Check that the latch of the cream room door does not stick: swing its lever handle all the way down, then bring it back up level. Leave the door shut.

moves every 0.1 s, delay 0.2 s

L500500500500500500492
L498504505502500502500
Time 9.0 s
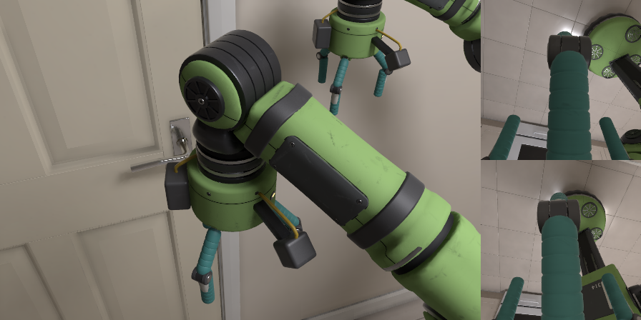C540 R540603413500600500545500589102e601581418 L495602328500600500545500589102e547580297

L496510512506499504490e500501483
L493518523511499507500e497505472
L491524532515498510494e491512466
L488530541517498511500e486519467
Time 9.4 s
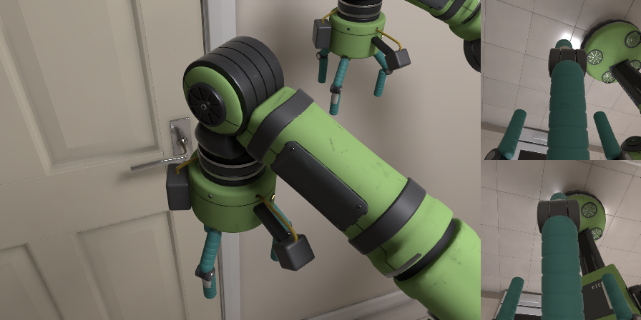C540 R541603413500600500545500589102e601581418 L493605332495600506544497590088e547580292

L486533546517498512493e481525472
L484534549518498512500e481524479
L484534550518498512500e484521485
L483533550518498512500
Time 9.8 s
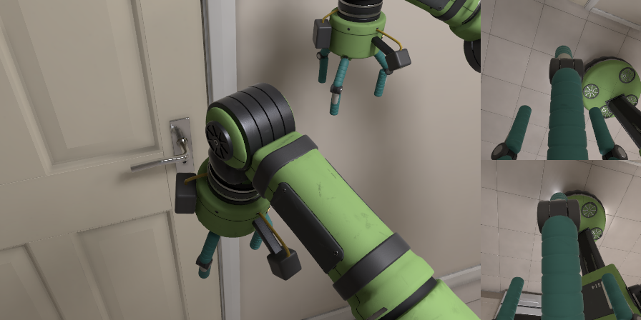C540 R540603413500600500545500589102e601581418 L489615345483596523543486589076e543586284

L483533550518498512500
L482532550518498512500
L481532550518498512500
L479531550518498512500
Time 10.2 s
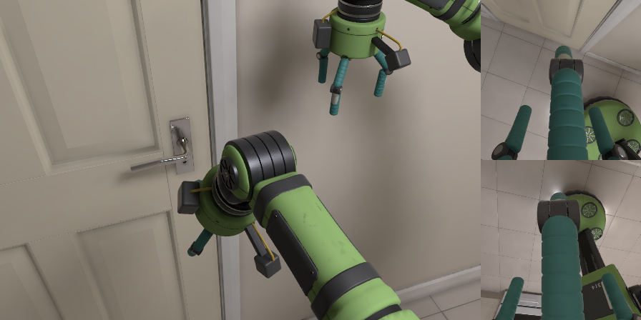C540 R541603413500600500545500589102e601581418 L483627363468585542544474586076e538592281

L478530551518498512500
L477528551517498512500
L476526551517498512500e483522527
L474524551518498513500e481528530
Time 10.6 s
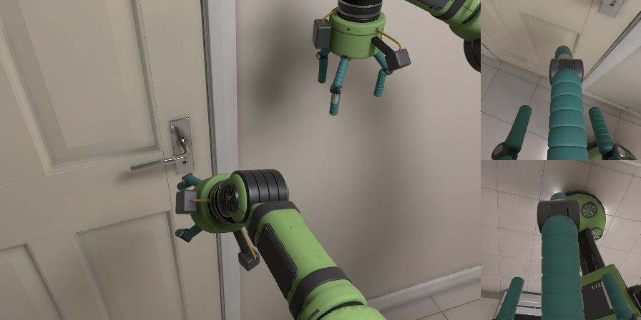C540 R540603413500600500545500589102e601581418 L474639384454566559547461579076e532599287

L473522551518499513500e480535533
L471518551518499512500
L469514552517499512500
L468509547518498512500
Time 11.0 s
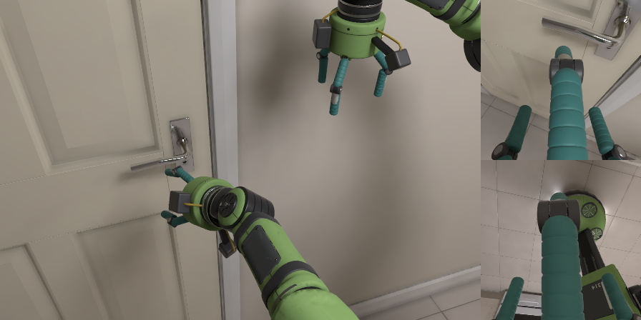C540 R540603413500600500545500589102e601580418 L465647402444544571552452571076e525610299

L470505540518498513500
L475502528516497511500
L482501518512497509500
L490499514510499507500
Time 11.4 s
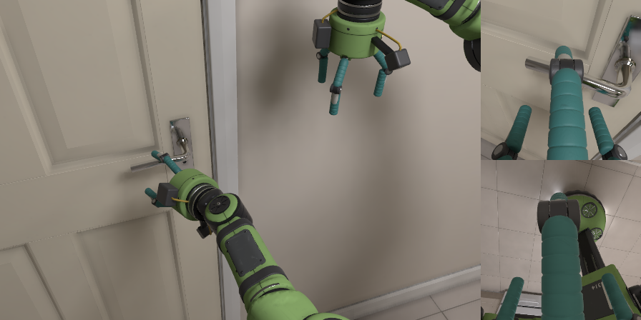C540 R540603413500600500545500589102e601580418 L455649418439520576558446561076e521631311

L491499511508499506500
L490500508507498505500
L488503505506498504500
L492505502504498503500
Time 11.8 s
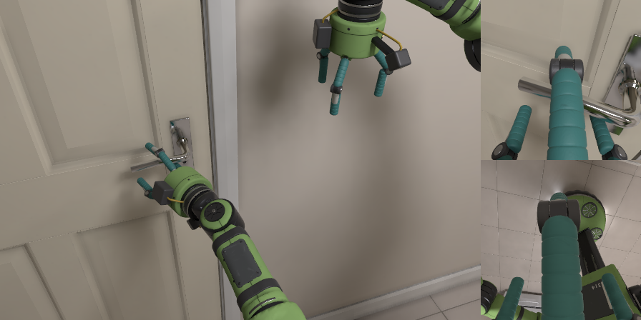C540 R541603413500600500545500589102e601580418 L451648422437507577561444556076e523647318

hold
hold
hold
hold
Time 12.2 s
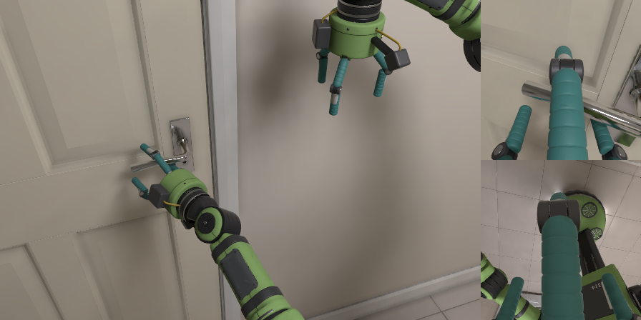C540 R540603413500600500545500589102e601580418 L449649423435503576562444555076e525655321

L498500502500500500474
L497499503500501500460
L497499504500501500460e502498507
L498499503500500500460e502500506
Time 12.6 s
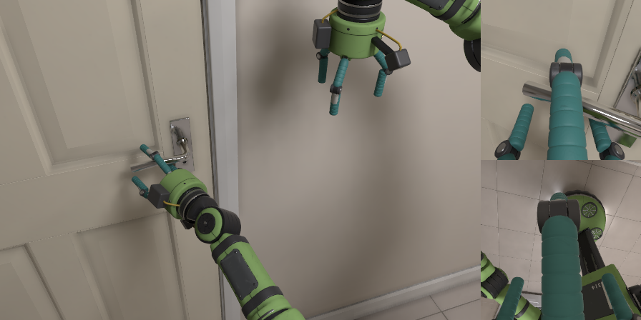C540 R540603413500600500545500589102e601580418 L449649423435503576562444555050e525655322

L499500501500500500469e502503504
L500500501e501503503
L500501501e502504502
L500503501500500500500e502504502
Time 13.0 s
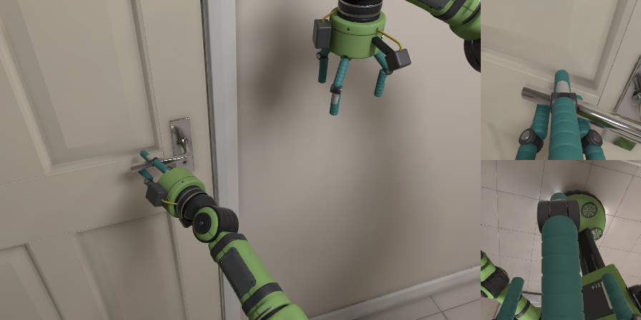C540 R541603413500600500545500589102e601581418 L448649424436503576562443554026e526655324

L500507501501500497500e502505503
L500512502502500493500e502504503
L502518502503500487500e502506502
L503521503505500483500e501503500
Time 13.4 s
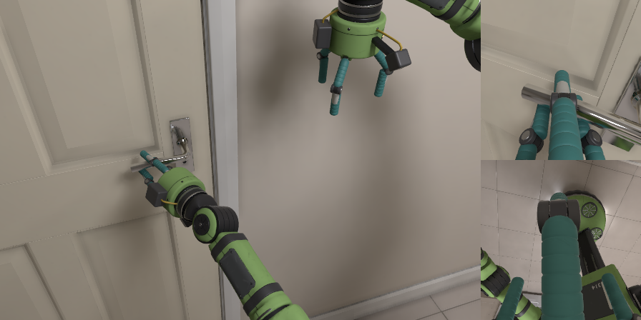C540 R541603413500600500545500589102e601580418 L448649424436504576559440553025e526656325

L505523503506500480500e501504499
L506522504506500479500e502503500
L508522504506501479500e500502500
L510521505506501479500e500501499
